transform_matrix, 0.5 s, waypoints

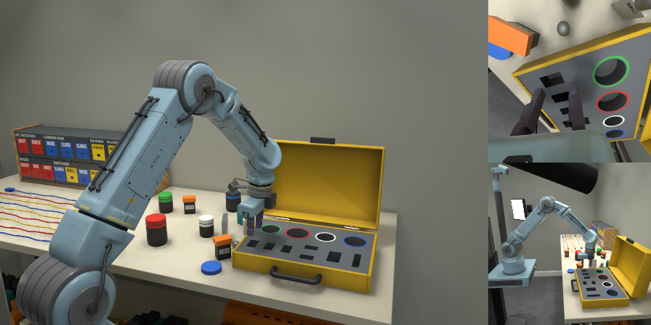R 590 -121 90, 1 7 -100, 100 -9 1, 39. Base. Camera -336 -465 544, 89 37 -27, 38 -93 -2
matrix: 0.094 0.996 0.012 0.590 0.993 -0.094 0.066 -0.121 0.066 0.005 -0.998 0.090; gripper: 0.039
base: 0.000 0.000 0.000

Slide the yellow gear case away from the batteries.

matrix: 0.698 0.711 0.085 0.622 0.707 -0.703 0.074 -0.192 0.112 0.008 -0.994 0.085
